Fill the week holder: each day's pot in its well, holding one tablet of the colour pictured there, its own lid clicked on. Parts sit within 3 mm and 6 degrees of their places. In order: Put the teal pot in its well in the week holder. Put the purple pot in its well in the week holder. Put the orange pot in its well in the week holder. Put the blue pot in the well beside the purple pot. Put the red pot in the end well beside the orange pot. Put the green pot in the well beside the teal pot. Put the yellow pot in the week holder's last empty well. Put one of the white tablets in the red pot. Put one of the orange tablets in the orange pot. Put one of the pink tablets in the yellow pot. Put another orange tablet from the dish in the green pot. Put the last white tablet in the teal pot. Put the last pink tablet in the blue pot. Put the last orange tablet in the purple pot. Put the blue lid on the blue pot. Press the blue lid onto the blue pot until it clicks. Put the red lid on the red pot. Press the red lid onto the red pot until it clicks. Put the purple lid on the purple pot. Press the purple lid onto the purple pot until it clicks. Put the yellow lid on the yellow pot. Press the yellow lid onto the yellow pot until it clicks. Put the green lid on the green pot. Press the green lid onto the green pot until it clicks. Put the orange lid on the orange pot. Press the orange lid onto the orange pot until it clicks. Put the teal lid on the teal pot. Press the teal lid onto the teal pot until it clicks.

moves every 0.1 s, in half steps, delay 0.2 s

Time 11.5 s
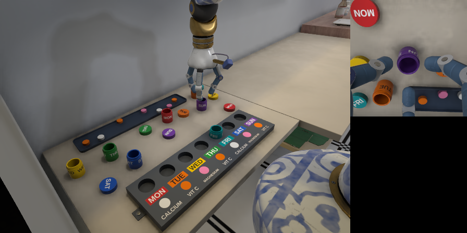C534 R516586404500600500403500477045t500469646i527515646m473515647e541474344

R500526500t500505500i496498500m504498500
R500514500
Rt500505500i496498500m504498500
R500502500t500505500i496498500m504497500
Rt500505500i496498500m504497500
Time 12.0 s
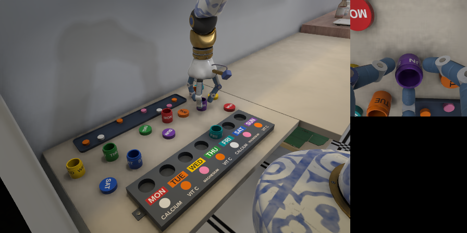C534 R516594404500600500403500477039t500473646i524514646m476514647e539477347

Rt500505500i496498500m504497500
R502496499t500502499i497498499m504498499
R506486494t500507497i491494496m510494496
R513474487t500512494i485491492m516491491
R532466473t500513494i484491492m516491491
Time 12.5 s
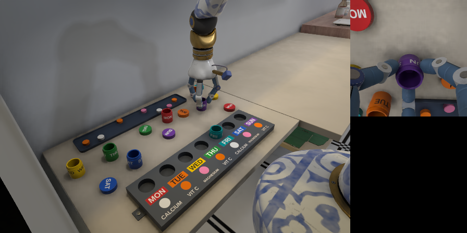C534 R516593404500600500403500477031t500478647i521512647m479512647e540477347

R553466457
R568476443t500512495
R572484438
R572492441
R568498443
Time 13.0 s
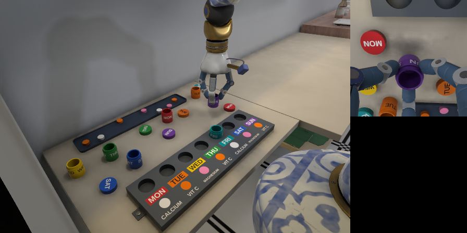C534 R526586395500600500403500477028t500479646i520512646m481511646e547467340

R552504455
R536506470
R519504486
hold
hold
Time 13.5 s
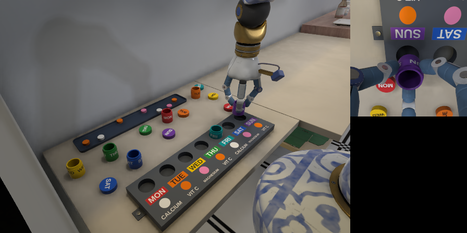C534 R542586382500600500403500477028t500479646i520512646m481511646e555460332

hold
R501508502
R501514502
R501516502
R500516500
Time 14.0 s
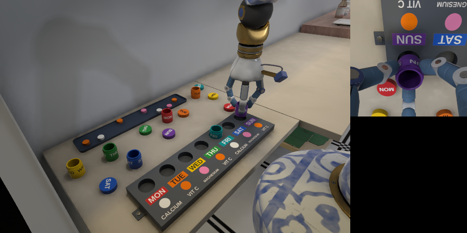C534 R543587382500600500403500477028t500479646i520512646m481511646e555460333

R500518500
R500520500t500509497i488493495m511493495
R500514500t500503499i496498499m504498499
R500508500t500499500i501500500m500501500
Ri501501500m499501500
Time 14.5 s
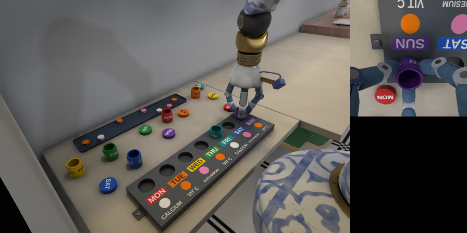C534 R543592382500600500403500477029t500479646i520512646m481511646e554463336

Rt500498500i501501500m499501500
Rt500498500i502501500m498501500
Rt500496500i503502500m497502500
hold
Rt500497500m498501500
R500496500t500498500
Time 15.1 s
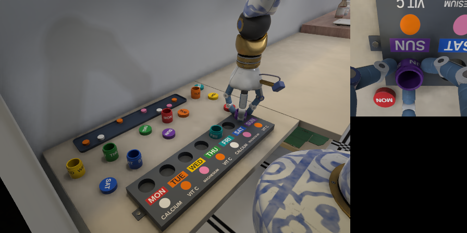C534 R543593382500600500403500477038t500473646i524514646m477514647e554463337

R500480500m499500500e497492483
R499464503t500497500i502501500m497501500
R490452514
R480452532
R463470554
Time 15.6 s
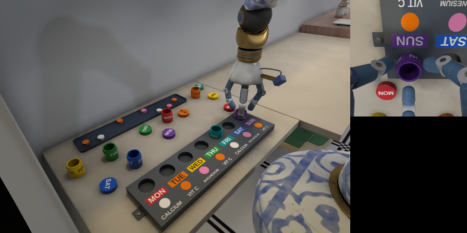C534 R542586383500600500403500477044t500470646i526515647m474515647e554461333

R449490572
R442498584
R441500587
R439500588
R439502588
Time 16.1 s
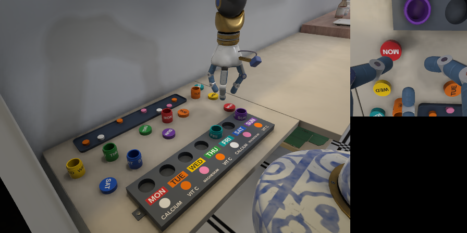C534 R529582402500600499403500477046t500469647i526516647m473515647e548469342

R442506584
R446510579
R457514563
R472514541
R487508520
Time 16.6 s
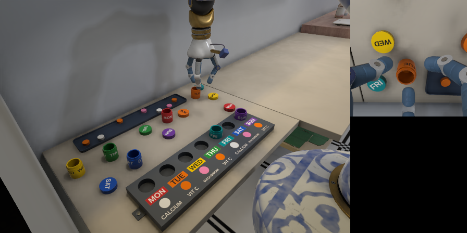C534 R515584421500600499403500477046t500469647i526516647m473515647e541482353

R495502508
hold
hold
R500512500
R500526500
R500534500
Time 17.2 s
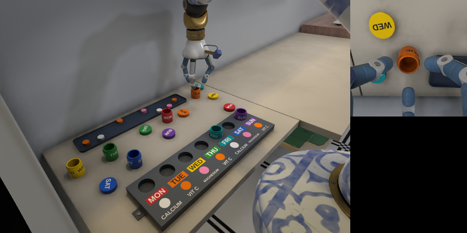C534 R512585425500600500403500477046t500469647i526516647m473515647e539488357

R500534500t500503500i498498500m503499500
R500526500t500505500i496497500m504498500
R500516500m504498500
Rt500505500i496498500m504497500
Rt500505500i496498500m504497500
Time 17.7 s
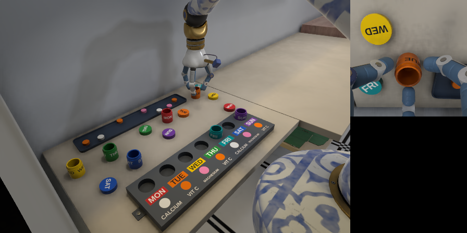C534 R512593426500600500403500477041t500472646i525514647m475515647e539492359

Rt500505500i496498500m504497500
Rt500502500i498499500m505498500
R500496500t500504498i494497497m506497497
R499484491t500509496i488493494m512493494
R496470479t500513494i483490491m516490491
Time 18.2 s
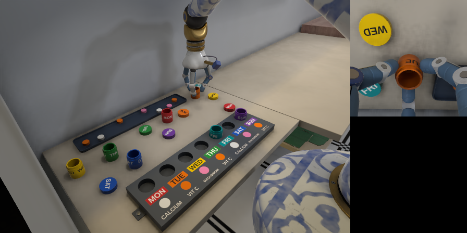C534 R512594425500600500403500478032t500477647i521512647m479512647e539492359

R488464451i484491492e489452460
R478468424e486440443
R474476405
R474486398
R471494398
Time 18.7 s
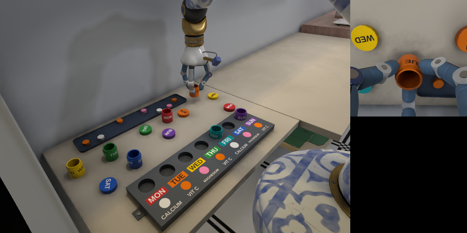C534 R509587413500600500403500477029t500478646i520511646m481511646e537479348

R470498396
R473500397
R473500397
R471500398
R471500398
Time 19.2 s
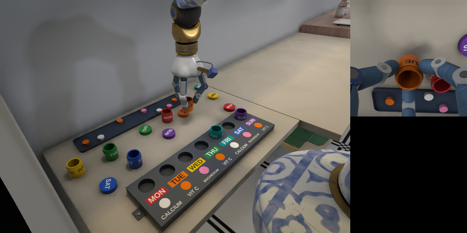C534 R502585385500600501403500477029t500478646i520511646m481511646e535468332

R472500399
R473500397500502500500
R473502397
R473502397
R472502399
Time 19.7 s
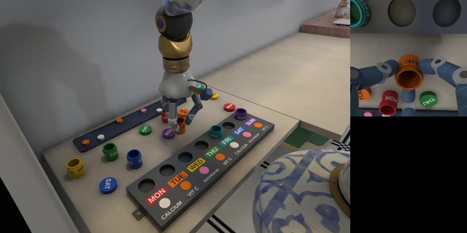C534 R496586360500600501402500478029t500478646i520511646m481511646e535463321

R474502405
R479502426
R486502447
R493500474
hold
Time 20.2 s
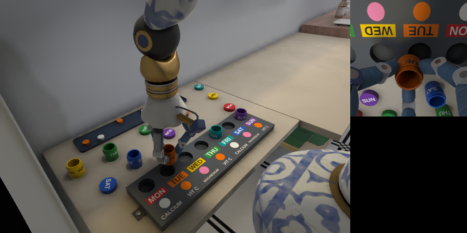C534 R489586335500600501402501478029t500478646i520511646m481511646e534460309

hold
R501500502498500501500
R500500500
hold
R500500500
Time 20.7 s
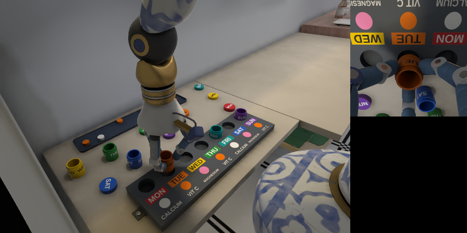C534 R489586332500600500402500478029t500478646i520511646m481511646e534460308

R501506502
R501514502
R501516502
R500516500i484492493m514490493
R500518500
